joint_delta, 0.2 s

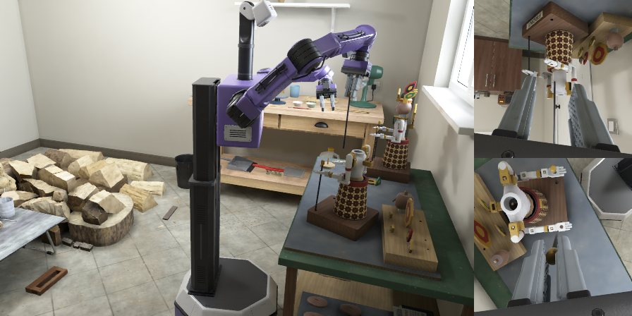R joints 138 19 66 78 75 145 115, 459 -115 502, -15 -22 -96, -85 53 1, 12. L joints 124 86 67 119 -19 -79 -46, 426 218 378, 7 -77 -63, 99 -3 15, 36. Torso joints 769. Base. Camera 193 -1574 750, -10 93 -34, 99 11 3

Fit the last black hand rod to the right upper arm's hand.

R449528544558506453604488 L500501500501499500500500 B500500500
